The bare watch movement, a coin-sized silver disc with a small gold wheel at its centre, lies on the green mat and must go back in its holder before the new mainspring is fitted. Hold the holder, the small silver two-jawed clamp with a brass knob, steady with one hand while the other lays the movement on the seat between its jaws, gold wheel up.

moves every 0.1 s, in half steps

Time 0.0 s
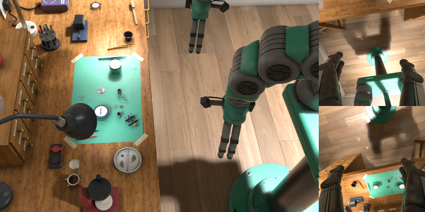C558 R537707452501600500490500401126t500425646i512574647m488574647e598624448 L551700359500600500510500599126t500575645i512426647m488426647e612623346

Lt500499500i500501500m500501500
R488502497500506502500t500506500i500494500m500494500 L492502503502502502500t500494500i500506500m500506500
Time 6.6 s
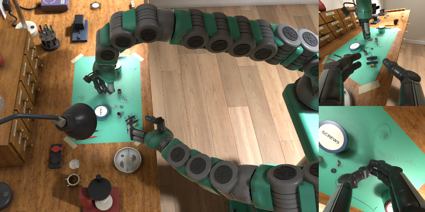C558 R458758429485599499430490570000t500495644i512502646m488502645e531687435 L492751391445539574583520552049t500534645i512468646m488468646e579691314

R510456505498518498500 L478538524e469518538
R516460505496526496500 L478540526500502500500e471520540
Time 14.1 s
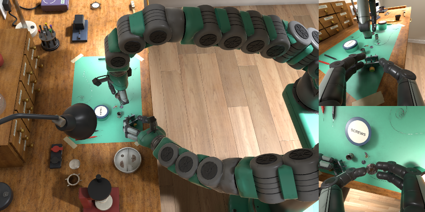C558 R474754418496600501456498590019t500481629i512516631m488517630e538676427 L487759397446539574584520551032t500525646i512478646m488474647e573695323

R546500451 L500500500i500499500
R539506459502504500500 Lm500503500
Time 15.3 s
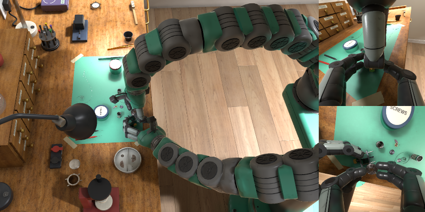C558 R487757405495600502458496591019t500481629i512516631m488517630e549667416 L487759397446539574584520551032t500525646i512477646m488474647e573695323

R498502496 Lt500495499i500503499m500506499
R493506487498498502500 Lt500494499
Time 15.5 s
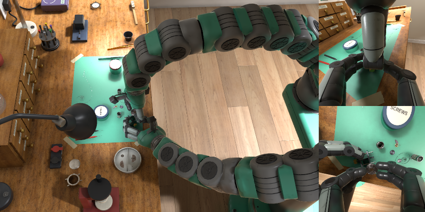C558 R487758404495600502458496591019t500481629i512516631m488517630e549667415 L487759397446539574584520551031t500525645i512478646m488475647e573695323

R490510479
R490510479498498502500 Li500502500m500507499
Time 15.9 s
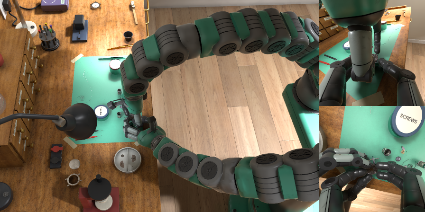C558 R485760400495600501457497590019t500481629i512516631m488517630e548670414 L487759397446539574584520551029t500524646i512480646m488474647e573695323

R495502492500500502500
Lt500496499m500507498
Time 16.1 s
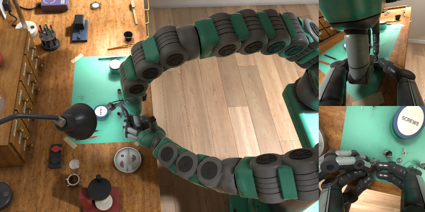C558 R485760400494600501457497590019t500481629i512516631m488517630e547670413 L487759397446539574584520551029t500524646i512481646m488474647e573695323

R500500498
Li500499500m500506499
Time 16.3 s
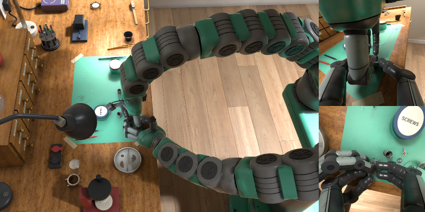C558 R485760399494600501457497590019t500481629i512516631m488517630e547670413 L487759397446539574584520551029t500524646i512481646m488474647e573695323

hold
Rt500502499i500498499m500499500
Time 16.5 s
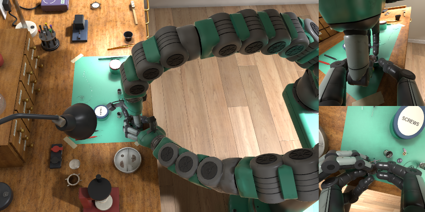C558 R485760399494600500457497590019t500481629i512516631m488517630e547670413 L487759397446539574584520551030t500524646i512480646m488474647e573695323

Rt500501500i500499500 Lm500507498
Rt500499500i500501500m500501500
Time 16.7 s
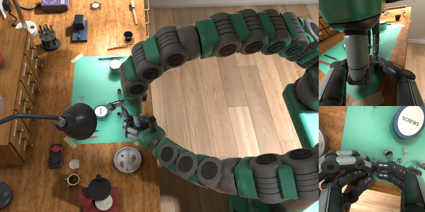C558 R485760399494600500457497590019t500481629i512516631m488517630e548670413 L487759397446539574584520551030t500524646i512480646m488474647e573695323

Rt500498500i500502500m500502500
Rt500497500i500503500m500503500
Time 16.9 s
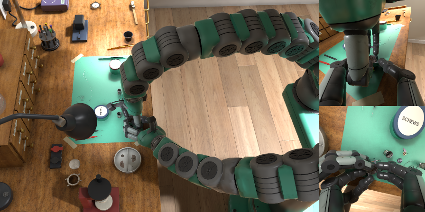C558 R485760399494600500457497590021t500479629i512517631m488518630e548670413 L487759397446539574584520551030t500524646i512480646m488474647e573695323

Rt500497500i500505500m500504500 Li500501500
hold
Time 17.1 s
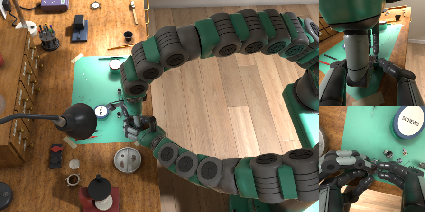C558 R485760399494600500457497590025t500478629i512520631m488520630e548670413 L487759397446539574584520551030t500524646i512480646m488474647e573695323

hold
hold
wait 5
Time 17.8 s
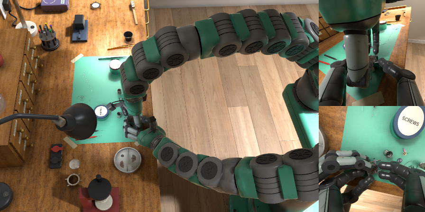C558 R485760399494600500457497590027t500477629i512521631m488521630e548670413 L487759397446539574584520551029t500524646i512481646m488474647e573695323

R500496502 Li500499500
R502484502
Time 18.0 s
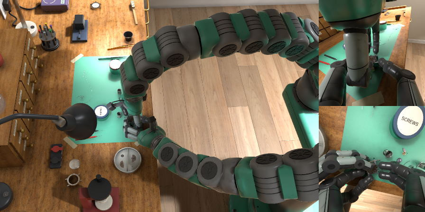C558 R485760400494600501457497590027t500477629i512521631m488521630e548670413 L487759397446539574584520551029t500524646i512481646m488474647e573695323

R506470506
R511460511
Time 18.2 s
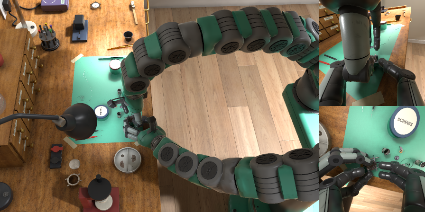C558 R486756400494600500457497590027t500477629i512521631m488521630e549668413 L487759397446539574584520551030t500524646i512480646m488474647e573695323

R515456519
R518456525 Li500501500
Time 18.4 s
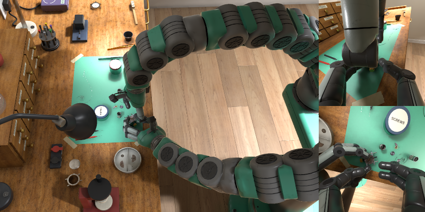C558 R487751403493600500457497590027t500477629i512521631m488521630e551664415 L487759397446539574584520551030t500524646i512480646m488474647e572695323

R520460528 Lt500497499m500505499
R520462528 Lt500499500i500501500m500501500
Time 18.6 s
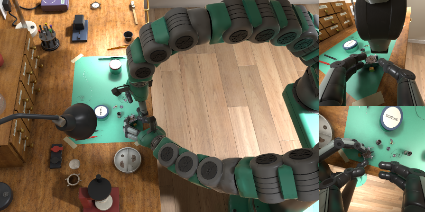C558 R490747406493600500457497590027t500477629i512521631m488521630e553661417 L487759397446539574584520551030t500524646i512481646m488474647e572695323

R518464525 Lt500501500i500499500m500499500
R516470525 Lt500502500i500497500m500498500
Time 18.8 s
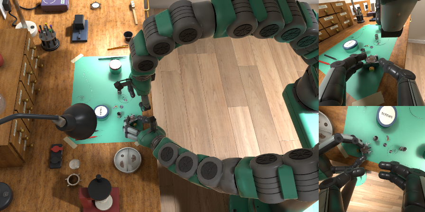C558 R491743408493600500457497590027t500477629i512521631m488521630e556657418 L487759397446539574584520551031t500525646i512480646m488473647e572695323

R514476521 L502498498t500502500i500496500m500498500
R513478519 L507490490t500503500i500496500m500497500e499480486
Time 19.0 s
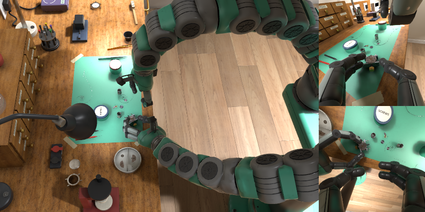C558 R493741411493600500457497590027t500477629i512521631m488521630e557655420 L488758396446539574584520551034t500526646i512478646m488472647e573695323

R509482515 L511478483t500507500i500491501m500493500e502468476
L516468475t500507500i500491501m500495500
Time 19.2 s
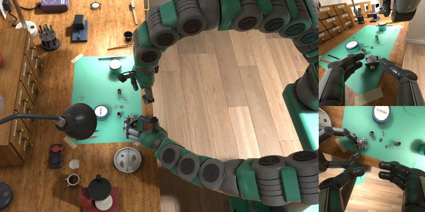C558 R494739412494600500457497590027t500477629i512521631m488521630e559653421 L489755394445539574583521551041t500530646i512474646m488469647e573692320

R502496502 L518460475m500497500
R500498498 L516458475i500496500
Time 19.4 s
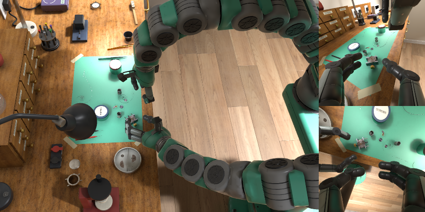C558 R494739412494600500457497590027t500477629i512521631m488521630e559653421 L491751392445539574584521551048t500533646i512470647m488467647e575689317

L514458477i500498500
L511462481
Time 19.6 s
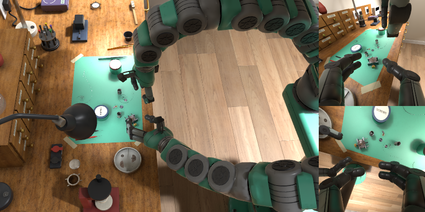C558 R494739412494600500457497590027t500477629i512521631m488521630e559653421 L493747389445539574583521551048t500533646i512468647m488467647e577685314

L509468487i500499500
L507474490
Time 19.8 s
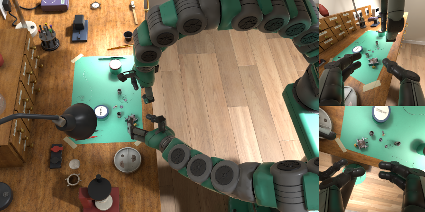C558 R494739412494600500457497590027t500477629i512521631m488521630e559653421 L494743388445539574584521551049t500533646i512468647m488467647e578682313

L507480492
L502490494
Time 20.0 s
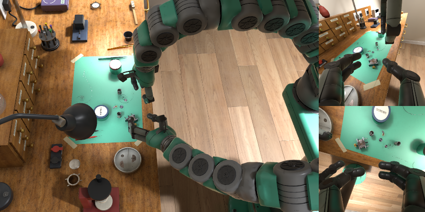C558 R494739412494600500457497590027t500477629i512521631m488521630e559653421 L494741387445539574584520551049t500533646i512468647m488467647e579680312

hold
hold
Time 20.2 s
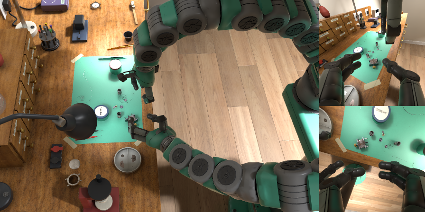C558 R494739412494600500457497590027t500477629i512521631m488521630e559653421 L494741387446539574584520551049t500533646i512468647m488467647e579679312

hold
hold
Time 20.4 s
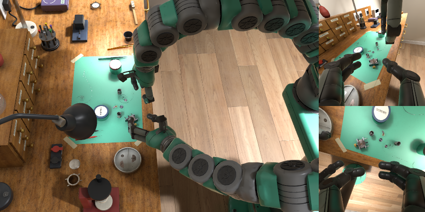C558 R494739412494600500457497590027t500477629i512521631m488521630e559653421 L494741387446539574584520551049t500533646i512468647m488467647e579679312

hold
hold
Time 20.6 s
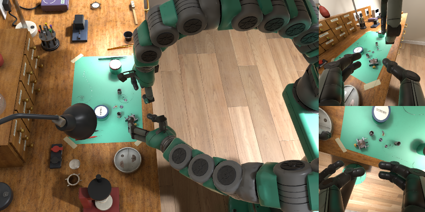C558 R494739412494600500457497590027t500477629i512521631m488521630e559653421 L494741387446539574584520551049t500533646i512468647m488467647e579679312

hold
hold
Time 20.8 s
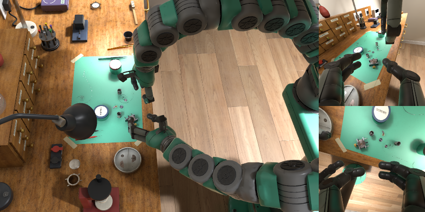C558 R494739412494600500457497590027t500477629i512521631m488521630e559653421 L494741387446539574584520551049t500533646i512468647m488467647e579679312

done
